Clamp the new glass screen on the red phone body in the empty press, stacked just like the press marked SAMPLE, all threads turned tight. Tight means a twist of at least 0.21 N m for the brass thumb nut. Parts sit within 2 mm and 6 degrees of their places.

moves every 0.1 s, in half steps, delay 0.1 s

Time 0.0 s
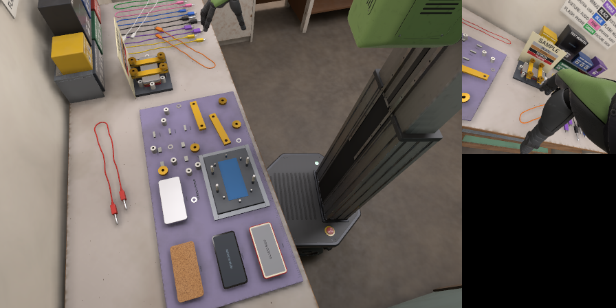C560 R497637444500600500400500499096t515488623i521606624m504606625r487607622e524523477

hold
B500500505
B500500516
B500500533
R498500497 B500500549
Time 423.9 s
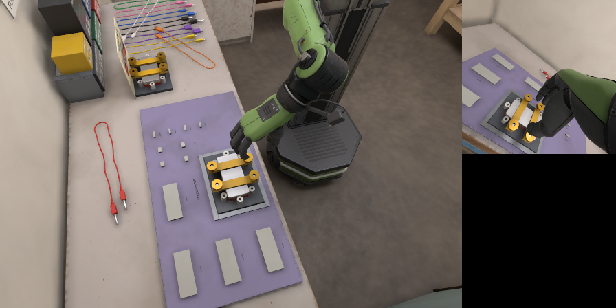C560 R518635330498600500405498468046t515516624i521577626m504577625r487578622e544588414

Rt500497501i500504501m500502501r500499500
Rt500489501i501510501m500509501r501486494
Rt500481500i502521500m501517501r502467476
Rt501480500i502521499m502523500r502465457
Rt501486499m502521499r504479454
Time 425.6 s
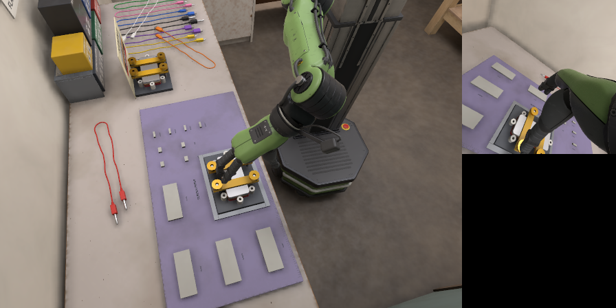C560 R512635316498600500403498475096t515488623i524606624m506607625r490541567e544588399

R501502497 B570498469
B571497467
B571497468
B568498471
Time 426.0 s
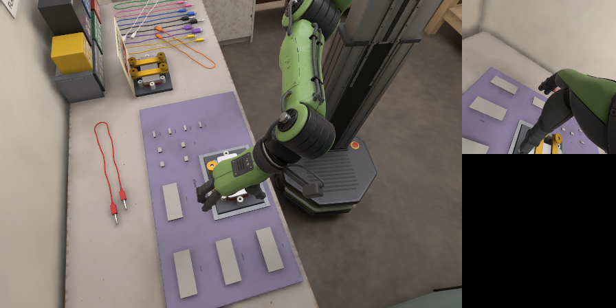C560 R503635299498600501401498485096t515488623i524606624m506607625r490541567e542588379

B564498474
B558498474
B550498477
B542499482
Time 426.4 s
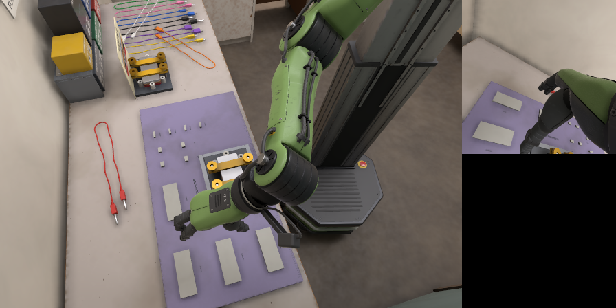C560 R494635284498600501400498493096t515488623i524606624m506607625r490541567e540588360

B532499487
R502496503 B521499492
B510499496
hold
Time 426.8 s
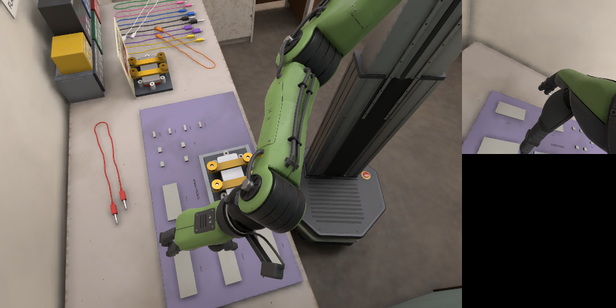C560 R489635277498600501400498496096t515488623i524606624m506607625r490541567e537588350

hold
hold
hold
hold
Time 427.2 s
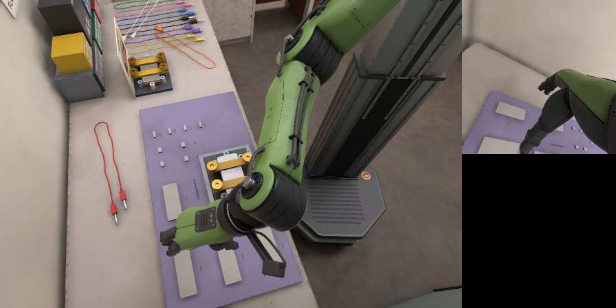C560 R489635278498600501400498496096t515488623i524606624m506607625r490541567e537588350

R505502507t500510502i500491501m500493500 B500500500
R510504518502498503500t500515502i500486501m500488500
R518508534502494506500i500486500m500488500
R526512545503490508500i500489500m500488500
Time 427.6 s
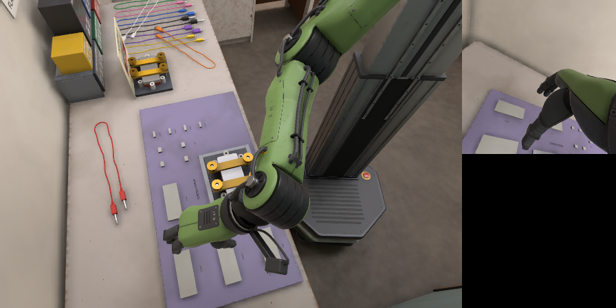C560 R490636279497600501400497495083t515498624i524594626m506598625r490541567e537588352

R537522562502482511500t500504500i500488500m500488500
R544526574503474512500t500501498i500487500m500488500
R544528574501468512500t500501498i500488500m500488500
R537526564498464508500t500508499i500495500m500488500
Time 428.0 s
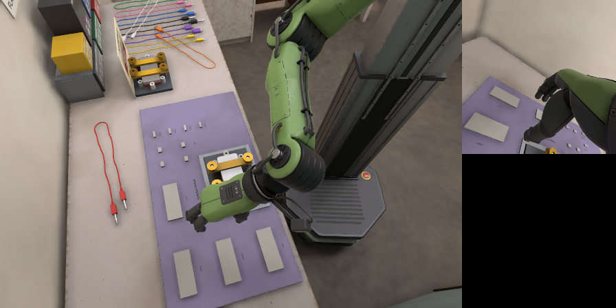C560 R498640293488599502403489480061t515504625i524579625m506583625r490541567e535591369

R533526552497464507500t500511500i500495500m500495500
R528522541498464504500t500512500m500495500
R523520533497464502500t500502500i500499500m500499500
R516516528496462501500t500503500i500497500m500495499r500500499
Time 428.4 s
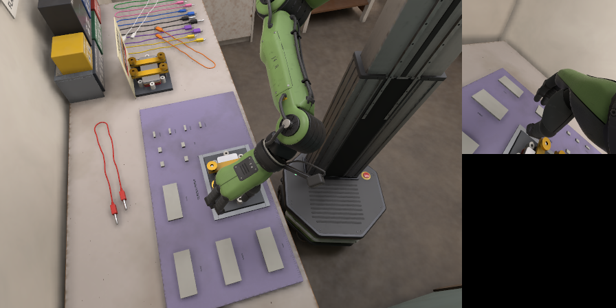C560 R504644303484599496412484456043t515516624i524573625m506574625r490541567e529586388

R513514523494462499500t500502500i500499500m500499500
R509512520496464498500t500505500
R511512519497464495500t500501500
R513512523500464493500t500505499i500498499m500498499
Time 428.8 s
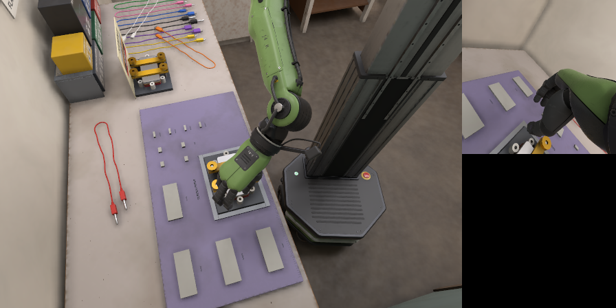C560 R506647308487599490426483435038t515518624i524572625m506572625r490541566e523575396

R519516531504464492500t500503500i500501500m501500500
R522522539507464493500t500504500i500499500m500498500
R527530550512466492500t499500500i500502500m500501500
R531534559513466494500i500501500m500501500
